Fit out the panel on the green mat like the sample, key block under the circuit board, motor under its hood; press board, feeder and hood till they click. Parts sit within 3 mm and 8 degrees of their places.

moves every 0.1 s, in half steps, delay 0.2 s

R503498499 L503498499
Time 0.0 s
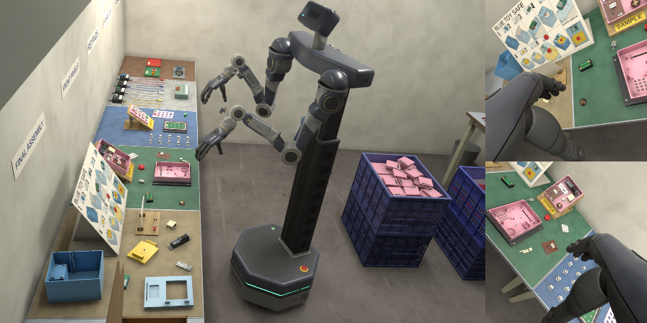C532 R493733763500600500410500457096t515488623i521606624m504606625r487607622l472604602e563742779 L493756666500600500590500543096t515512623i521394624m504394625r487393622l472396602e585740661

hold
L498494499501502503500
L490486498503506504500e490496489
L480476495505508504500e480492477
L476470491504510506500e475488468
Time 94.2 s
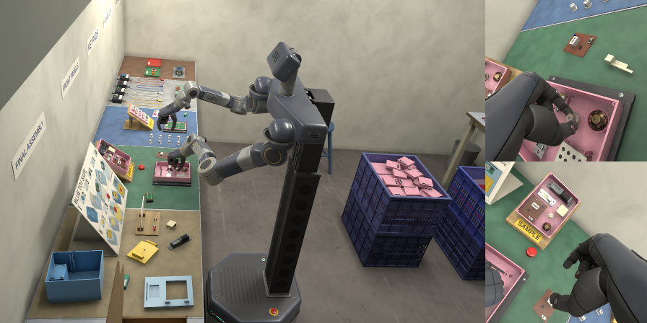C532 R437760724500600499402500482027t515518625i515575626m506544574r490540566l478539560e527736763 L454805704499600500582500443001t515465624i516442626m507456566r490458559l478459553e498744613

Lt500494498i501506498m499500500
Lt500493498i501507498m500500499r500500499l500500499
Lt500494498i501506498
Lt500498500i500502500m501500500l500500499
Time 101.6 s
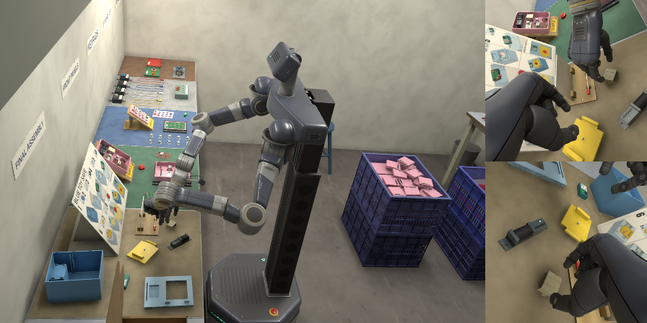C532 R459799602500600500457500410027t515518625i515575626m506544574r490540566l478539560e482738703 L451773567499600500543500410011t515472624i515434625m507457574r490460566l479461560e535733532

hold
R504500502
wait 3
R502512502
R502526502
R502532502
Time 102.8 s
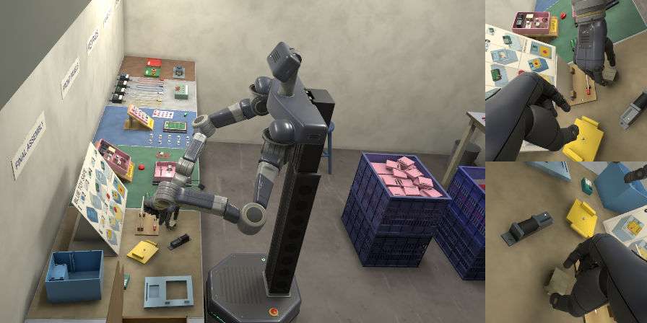C532 R460806602500600500457500410027t515518625i515575626m506544574r490540566l478539560e484741702 L451773567499600500543500410011t515472624i515434625m507457574r490460566l479461560e535733532

hold
hold
Rt500507500i500495500
hold
Rt500507500i500495500
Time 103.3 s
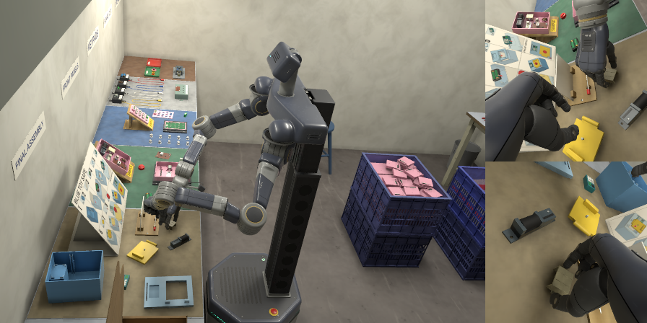C532 R460808602500600500457500410027t515518625i515575626m506544574r490540566l478539560e484742702 L451773567499600500543500410011t515472624i515434625m507457574r490460566l479461560e535733532

Rt500506500i500495500
Ri500495500
Rt500503499i500496499
Rt500508498i501491498m500500498r500501498l501501498
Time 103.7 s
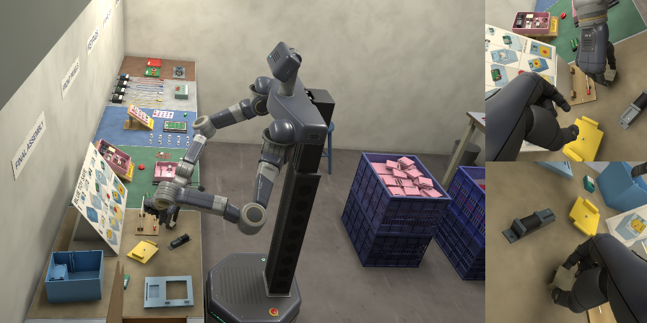C532 R460807602500600500457500410017t516525625i515570626m506544574r490540566l478539560e484742702 L451773567499600500543500410011t515472624i515434625m507457574r490460566l479461560e535733532

Rt501514496i502486496m500500497r500500497
Rt501515496m500500497l501501497
Rt501516496i501485496m500500497r500500497
R501490512500502500500t501515496m500500497r500500497l500500498
R498474528500506500500m500500497r500500497l500500498
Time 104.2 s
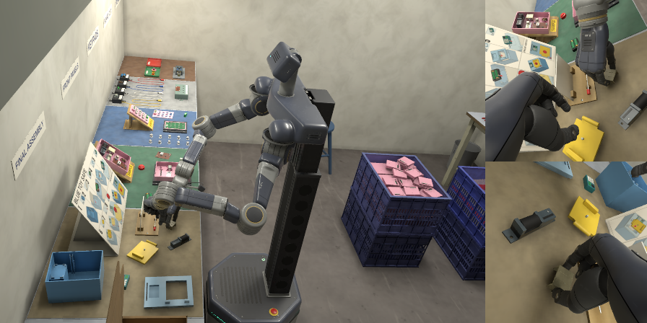C532 R460807602500600500457500410015t515526624i516569625m506544571r490540564l479540558e484742702 L451773567499600500543500410011t515472624i515434625m507457574r490460566l479461560e535733532

R493464556500516500500m500500497r500500497l500500498e499494552
R488462589500524500500e511500579
R484466611500530500500m500500497r500501497l500501498e526508595
R483472621500534500500e538510596
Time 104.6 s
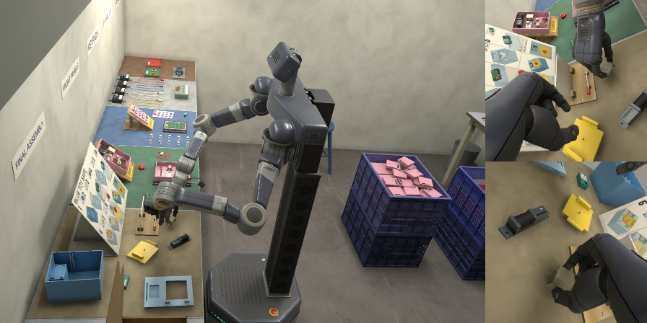C532 R459803608500600500452500412015t515526624i514569625m506544567r490540560l479540555e484741708 L451773567499600500543500410011t515472624i515434625m507457574r490460566l479461560e535733532

R483476623500534500500m500500497l500501498e546508592
R483480623502534500500m500501498r499501498l500501498e553506585
R483482625502534498500e557504579
R483484625500534498500e562500576
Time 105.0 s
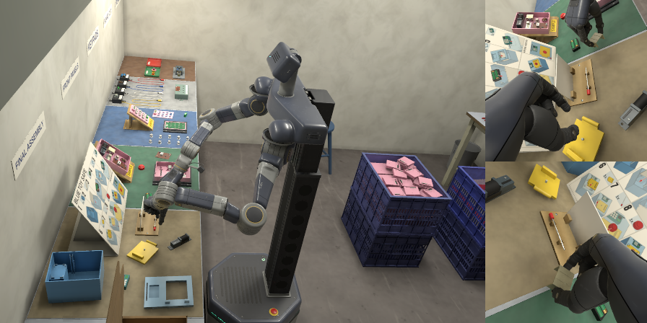C532 R455797634499600499432499427015t515526624i514569625m506544564r490541558l478541553e493743730 L451773567499600500543500410011t515472624i515434625m507457574r490460566l479461560e535733532

R483486625500534500500r500502499e564496568
R483488625502536500500e565494560
R483492625502536498500e564492554
R483494625500534500500e564490548
